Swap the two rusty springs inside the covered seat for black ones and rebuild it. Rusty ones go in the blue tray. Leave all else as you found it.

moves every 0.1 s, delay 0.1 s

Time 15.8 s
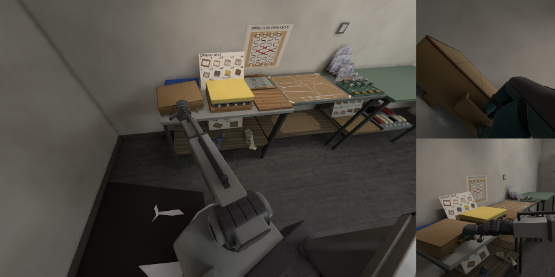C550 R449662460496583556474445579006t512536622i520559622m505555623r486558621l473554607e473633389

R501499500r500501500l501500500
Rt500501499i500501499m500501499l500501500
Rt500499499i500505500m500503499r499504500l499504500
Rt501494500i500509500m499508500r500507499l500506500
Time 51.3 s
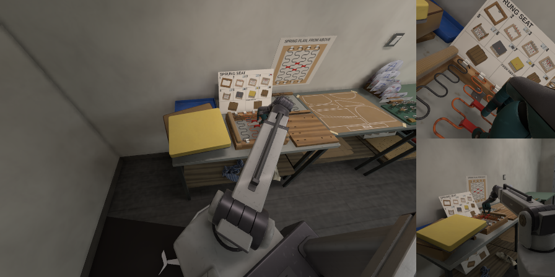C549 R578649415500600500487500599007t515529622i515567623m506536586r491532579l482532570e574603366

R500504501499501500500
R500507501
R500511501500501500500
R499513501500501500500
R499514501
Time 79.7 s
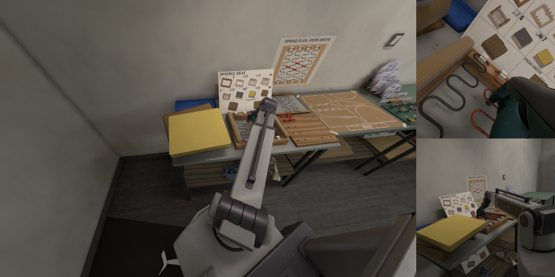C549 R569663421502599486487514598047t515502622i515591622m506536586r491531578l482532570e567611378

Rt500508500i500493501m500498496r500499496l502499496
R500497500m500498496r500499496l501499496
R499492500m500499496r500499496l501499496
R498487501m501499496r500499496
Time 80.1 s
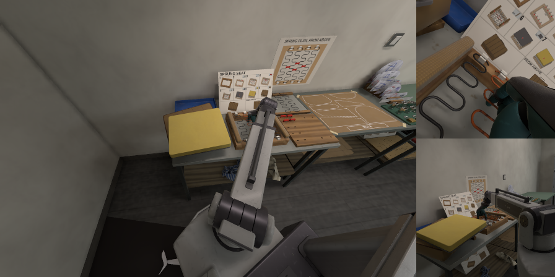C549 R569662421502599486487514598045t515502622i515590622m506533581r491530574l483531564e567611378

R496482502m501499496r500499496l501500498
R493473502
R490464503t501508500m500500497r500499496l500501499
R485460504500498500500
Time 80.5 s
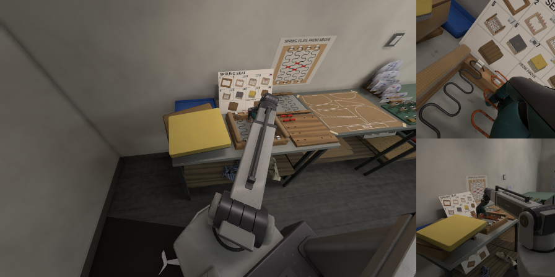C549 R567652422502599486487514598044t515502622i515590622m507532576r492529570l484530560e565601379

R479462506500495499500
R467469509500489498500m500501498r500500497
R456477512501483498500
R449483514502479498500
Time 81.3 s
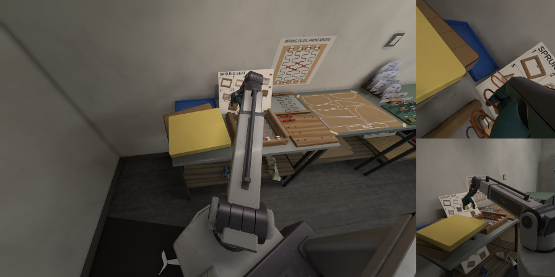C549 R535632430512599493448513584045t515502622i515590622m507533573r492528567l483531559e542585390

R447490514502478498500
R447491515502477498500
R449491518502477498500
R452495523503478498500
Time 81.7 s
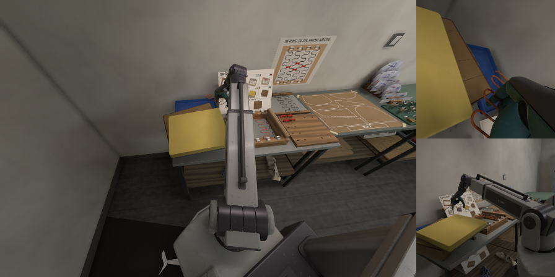C549 R514628436518598501424513563045t515502622i515590622m507533573r492528567l483531559e527581399

R454499529504478498500
R459504535505479499500
R464507540505480499500
R468510543505481499500
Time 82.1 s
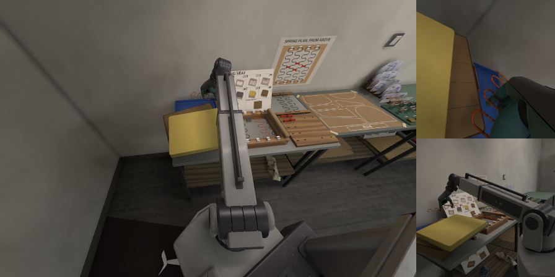C549 R497627447519598511410513541045t515502622i515590622m507533573r492528567l483531559e517581410

R470512544506481500500
R471513544506481500500
R472513544506482500500t499508500i501495501r500501498l501500500
R473518543506483500500
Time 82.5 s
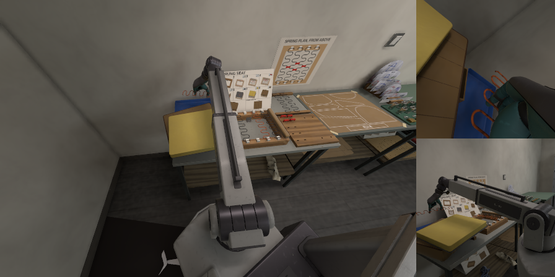C550 R486634459516596523402513514045t515502622i515590622m507533573r492528567l483531559e510587424

R476523539506485500500
R483531530504489500500
R489538521503493500500
R495544512
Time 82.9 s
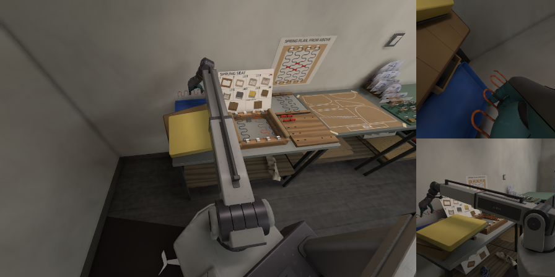C549 R473640479511594532401513494045t514502622i516590622m507533573r492529567l484531558e500592444

R498544507501499500500
R500543504t501508501r500500498l500500501
R500541504
R500534503
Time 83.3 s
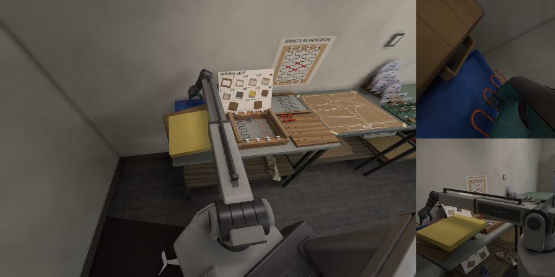C550 R474664479510594533401513491045t514502622i516590622m507533573r492529566l483531558e502615444

R500525502
R500516500
R500511500t501507500i500496501
R500507500t500503500i500498500r500500499
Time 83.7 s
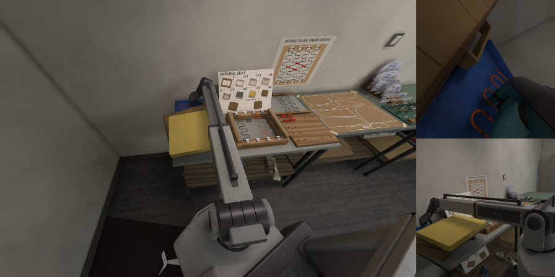C550 R474674480510594534401513491045t515502622i516590622m507533573r492529566l483531558e502622445

Rt500499500i500501500r500500501l501500500
Rr499500500l501500500
Rt500499500i500501500r500500499l499500500
Ri500501500r500500499l499500500
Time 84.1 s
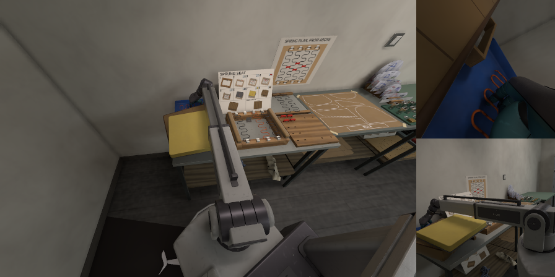C550 R474675480510594534401513491047t515500622i516591622m507533573r492529567l483531558e502623445

Rt500497500i500504499m500500504r500500503l500500502
Rt500496500i500506499m499502508l500500508
Rt500498500m499502509l500501506
Rm499502508r500501503l500500506
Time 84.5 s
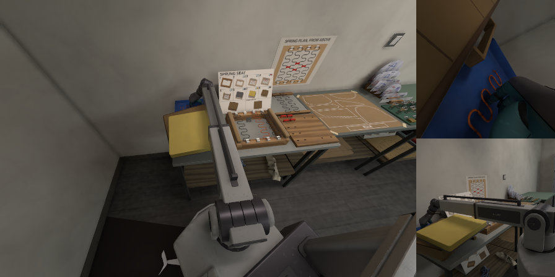C550 R474675480510594534401513491053t515497622i516596621m507534578r492529570l482531563e502623445

Rm500502506r500501503l501500505
R500500499m500501504r499501503
Rr499501503l500501502
Rr499501503l500501502
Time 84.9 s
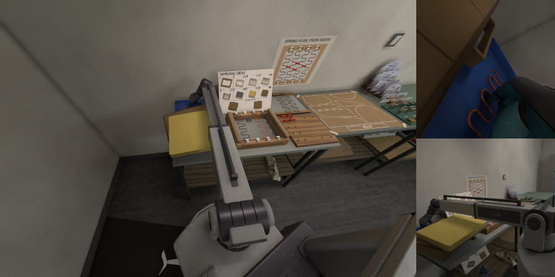C550 R474675480510594534401513491054t515497622i516597621m506536585r492530574l482531567e502623445

R500500500r500501503
Rl501501502
hold
R500497500
R500492500
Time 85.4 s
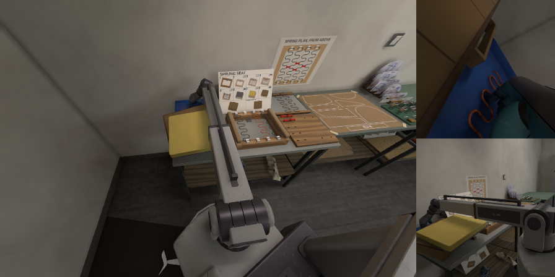C550 R475675480510594534401513491054t515497622i516597621m506536586r492531578l482532570e502623444

R500484500t500502500i499498501m500501501l500500501
R500475499i499497501
R500464499t501507501i500492502m500499497r500499496l501500498
R500454497t500501500i500499500m500500501r499500500l500501501
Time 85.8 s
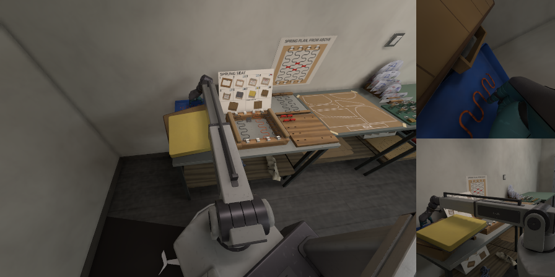C550 R475667479510594534401513491052t515499622i515595621m506537587r492531578l482532570e502618444

R502447493500501500500i500502500m500500501
R505442488499503500500r500500501
R512446479497507500500
R521460466496513501500
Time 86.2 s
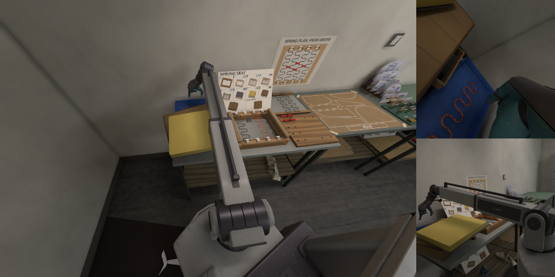C550 R477642474511594532401513496051t515500622i515595621m506536587r491531578l481532570e504594439

R529473455494518501500
R534481450493521501500
R535485450493522501500
R536487449493522501500
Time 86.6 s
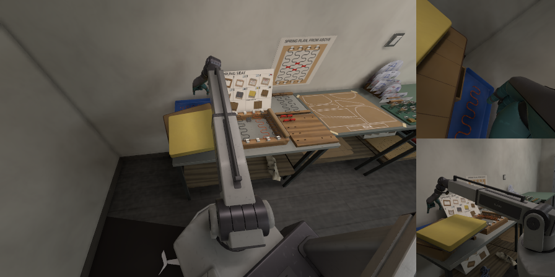C549 R488630459517597520404512523051t515499622i515595621m506536587r491531578l481533570e511583422

R539489452493522501500
R544493457493523502500
R551497464494524502500
R557503472495524502500
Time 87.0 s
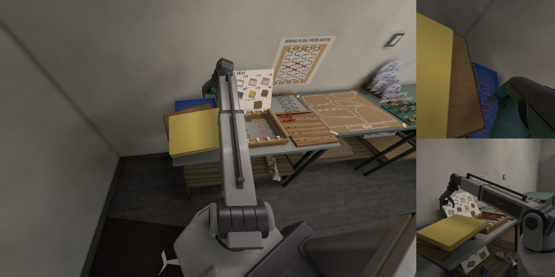C549 R507626440518598506416512553051t515499622i515595621m506536587r491531578l481533570e524580402

R560506480496523502500
R563509485497523502500
R564510487497523502500
R564511488497522502500
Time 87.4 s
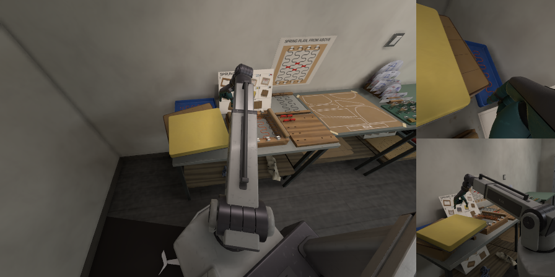C549 R532629432514599496437512577051t515499622i515595621m506536587r491531578l481533570e543583392

R564511489497522502500
R564511489498523502500
R565511488498523502500
R565511488498522502500
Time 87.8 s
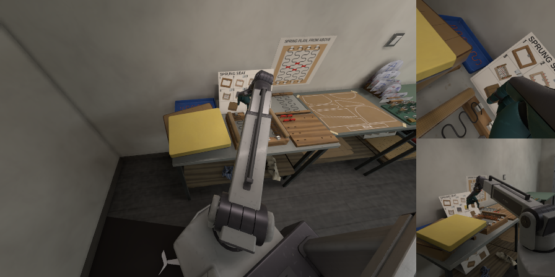C549 R555633428508599490461512591051t515499622i515595621m506536587r491531578l481533570e557586387

R560514490498520501500
R550521492498515501500
R539528495499510500500
R529532499
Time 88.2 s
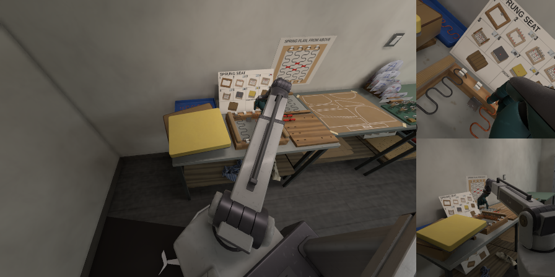C549 R580641423501599487485514598051t515499622i515595621m506536587r492531578l481533570e577593381

R519530501499502499500
R512522501
R506513501500500499500
hold
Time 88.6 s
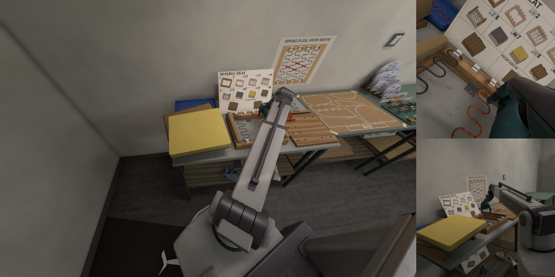C549 R586651423502599486487514598051t515499622i515595621m506536587r491531578l481533570e581600382

hold
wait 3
R499500501
R498500502
hold
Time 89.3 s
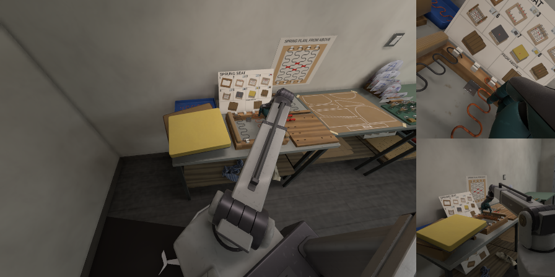C549 R586651423502599486487514598051t515499622i515595621m506536587r491531578l482533570e581601382

R499500501
hold
hold
R499504500
R498509500500501500500
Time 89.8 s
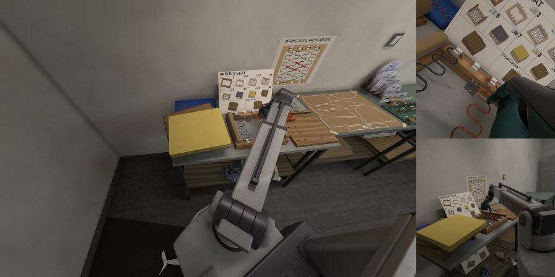C549 R586651424502599486487514598051t515499622i515595621m506536587r491531578l481533570e581601382

R498513500
R498515500500501500500
R498516500
R498515501
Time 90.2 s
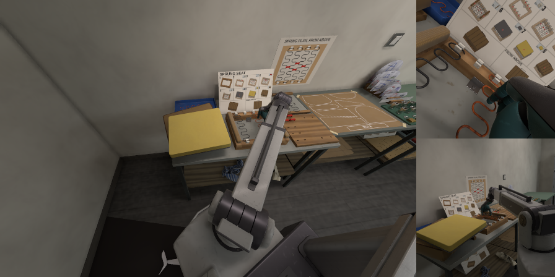C549 R585657423502599486488514598051t515499622i515595621m506536587r492531578l482533570e581605381

R499513501
R499510501t500501499i500499500
R499506500t500505500i500495501
R499503501i500497501
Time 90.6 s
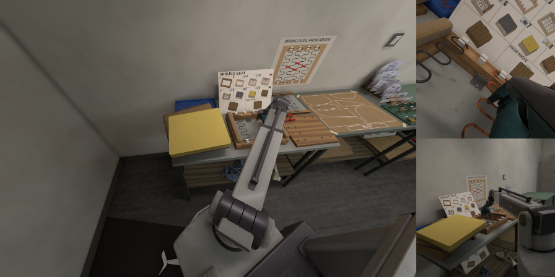C549 R585662423502599486488514598049t515501622i515593621m506536587r492531578l482533570e580610381

Rt500504500i500499500
Rt500501500
Rt500506500i500495501m500499497r500499497l501499498
Ri500494501m500498496r500499496l502499496
Rt500509500i500492501m500498496r500499496
Rm500498496r500499496l502499496
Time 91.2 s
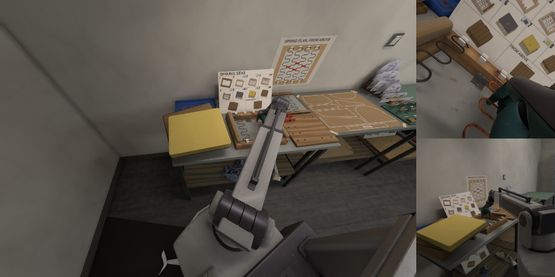C549 R585663423502599486488514598046t515503622i515592622m506535584r492530575l482532568e580611381

Rt500509500m500498496r500499496l501499496
R499496500t501509500m501499496r500499496l501499496
R499491500m501499496r500499496l501500497
R498486501m500499496r500499496l501500497
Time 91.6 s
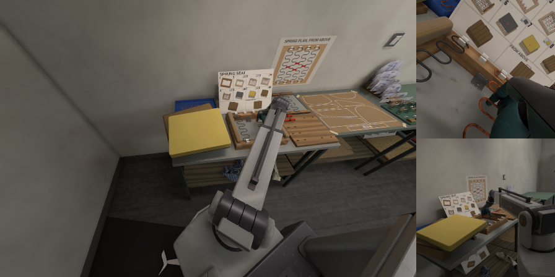C549 R585662423502599486488514598043t515504622i515591622m507533579r492529571l483530563e580609381

R496481502
R492471502t500508500m500500497r500500496l500501498
R489463503
R482460505500497500500
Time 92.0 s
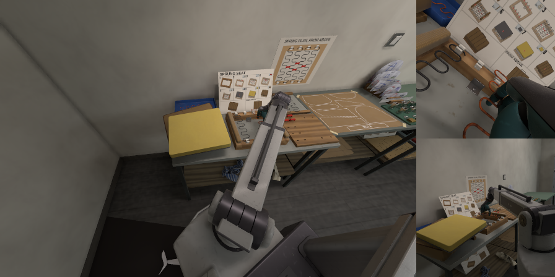C549 R583652424502599486488514598043t515504622i515591622m507532575r492529568l483531559e578600382

R474462506500494500500m500500498r500500498
R462470508501489499500
R452480510501485498500
R446487511501482498500
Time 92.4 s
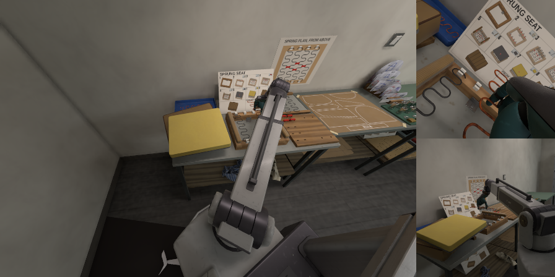C549 R573639426504599487480513597043t515504622i515591622m507532573r492529567l483531559e572591383

R445489511502482498500
R444490511502481498500
R444491511502481499500
R444491511501481499500
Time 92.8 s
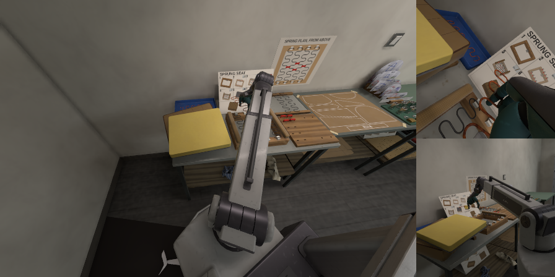C549 R551633430511599491456513589043t515504622i515591622m507532573r492529566l483531559e556587388

R445491510501481498500
R445491510502481498500
R445491511502481499500
R445491513502480499500
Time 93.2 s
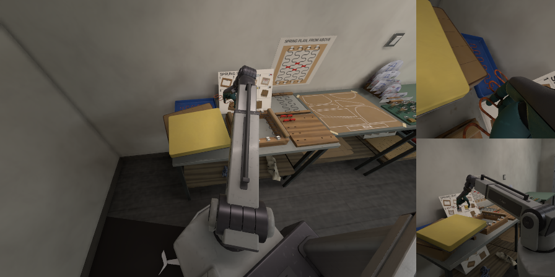C549 R525629434516599498431513571043t515504622i515591622m507532573r492529566l483531559e535582395

R445493515502480498500
R448497520501479499500
R450500525501478499500
R456505532501478500500
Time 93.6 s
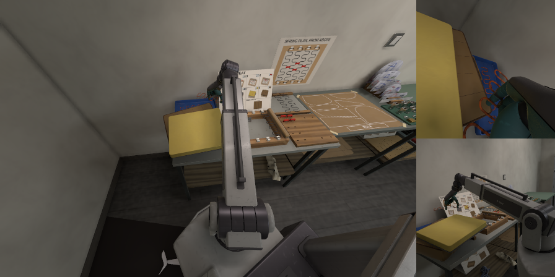C549 R506627440519598504415514552043t515504622i515591622m507532573r492529566l483531559e523580403

R459510537501477500500
R463513540501477501500
R465514541501477501500
R467518541501478501500
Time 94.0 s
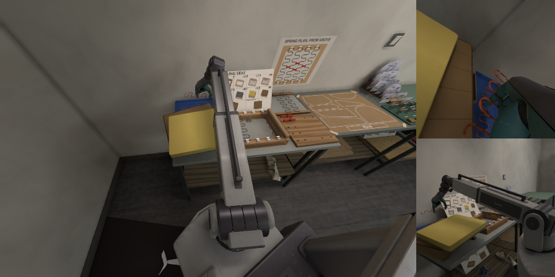C549 R488630454517598511403514521043t515504622i515591622m507532573r492529566l483531559e511582423

R470522539501480501500
R477531531501485501500
R486538522501491500500
R493543512501496500500
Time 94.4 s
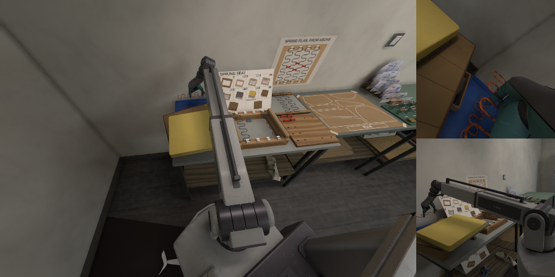C550 R477644466512598516401514491042t515505622i515591622m507532573r492529566l483531559e503597441

R497545507
R499545504
R500542504
R500534503
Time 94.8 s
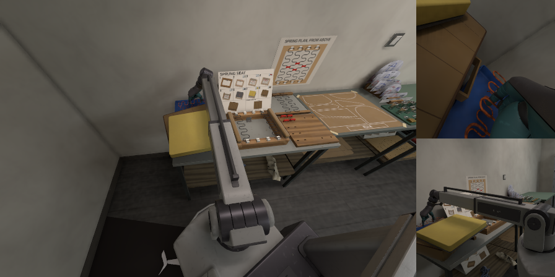C550 R476661469512598517402514489042t515505622i515591622m507532573r492529566l483531559e502609443

R500526502
R500517501
R500512500t499505500i500495501
R500506500t500502500i500498500r500500499
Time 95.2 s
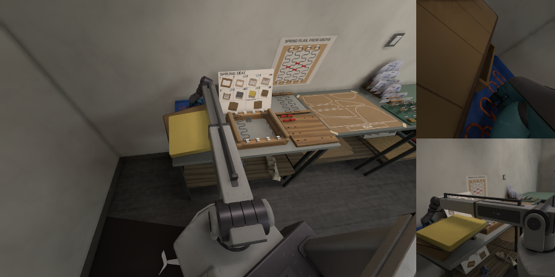C550 R476673470512598517402514489042t515505622i515591622m507532573r492529566l483531559e502621443

R500503500t500499500i500499500r500500501
Ri500499500r499500500
Rt500499500i500501500r500500499
Rr500500499
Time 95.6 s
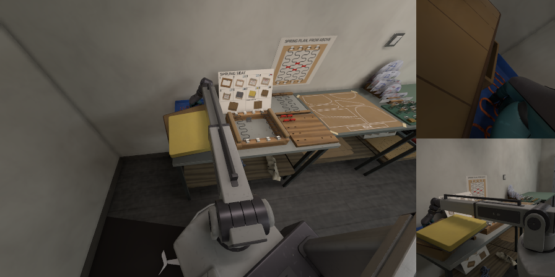C550 R476675470512598517402514489044t515503622i515592622m507532573r492529567l483531559e502621443

Rt500498500i500502499
Rt500493500i500505499m500501504r500500503l500500502
Rt500490500i500508498m500502508r500500505l500500506
Rt500493500i500504499m500502510r500500505l500500508
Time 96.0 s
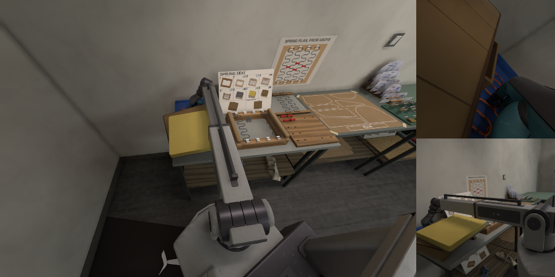C550 R476675470512598517402514489048t515501622i515595621m507533574r492529567l483531559e502621443

Rt500497500m499502508l500501507
Rt500501500i500498501m499502506r499501503l499501504
R500501499t500502500r499501503
Rt500503500m500501502l500501502
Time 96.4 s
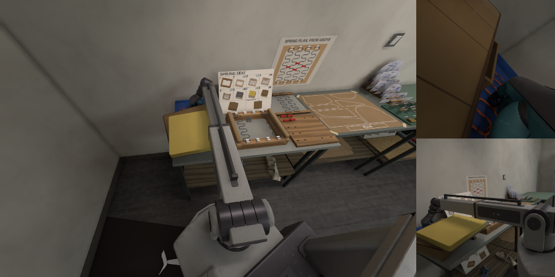C550 R476675470512598517402514489058t515494622i515599620m506535584r492529574l482532566e502621443

R500500500r500501502l500501502
Rt500502500r500501502
hold
R500498500r500501501
R500493500l501500502
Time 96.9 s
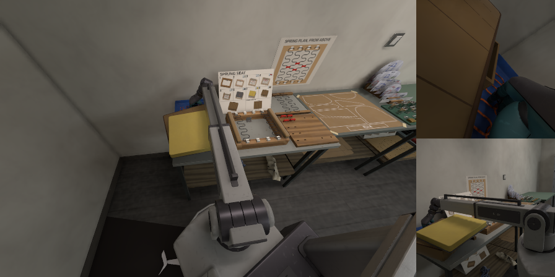C550 R476674469512598517402514489054t515497622i515597620m506536586r491531578l482533569e502621443

R500484500t500501500
R500475500t500506500i500495501m500500499r500500499l501499500
R500466500t500501500i500499500m500500501r500500499l500500501
R500457501t500502500i500498500
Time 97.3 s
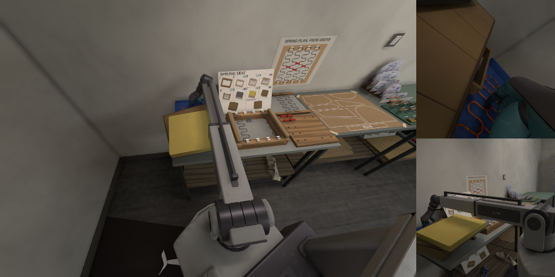C550 R476667469512598517402514489050t515500622i515595621m506536586r491531578l482532570e502616443

R503452500500503500500t500506501i500495501m500499498r500499497l500500499
R508456497499510501500t500507501i500493502m500498496r500499496l501499496
R515466494498519502500m500498496r500499496l502499496
R522481492497528502500t500500499i500499500m500501502r500500502l500501502
